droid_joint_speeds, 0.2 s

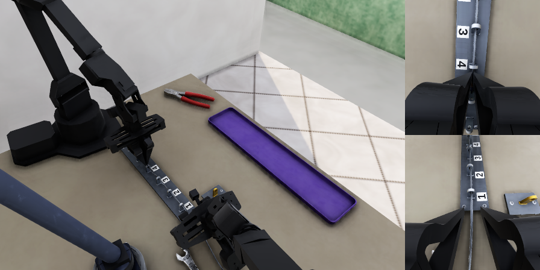R joints 71 24 107 52 18 107, 183 40 24, -4 64 -77, 99 12 5, 24. L joints 64 -13 146 5 38 157, 159 245 29, 2 -17 -98, -99 -12 0, 1. Camera -9 -328 671, 37 62 -69, 86 -52 0

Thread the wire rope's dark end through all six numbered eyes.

[0.00, 0.00, 0.03, 0.13, -0.01, -0.15, 0.52, 0.00, -0.01, 0.01, 0.00, 0.00, -0.01, 1.00]
